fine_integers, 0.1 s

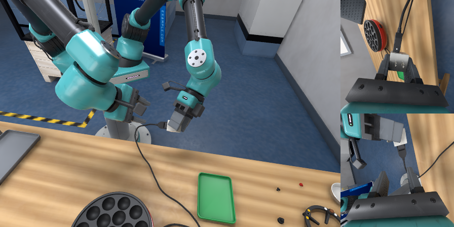R 666 -29 196, 1 71 -71, 60 -57 -56, 45. L 732 64 150, 26 -67 -69, -18 67 -72, 35. Camera 1034 -163 565, -60 39 -69, 50 86 5
66576,-2933,19561,-22586,-7521,-3188,4548,73206,6415,15036,-3991,27096,-11355,3460

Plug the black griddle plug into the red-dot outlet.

66257,-5092,21662,-22590,-7528,-3164,4548,75577,6899,14241,-8166,26507,-11496,2600
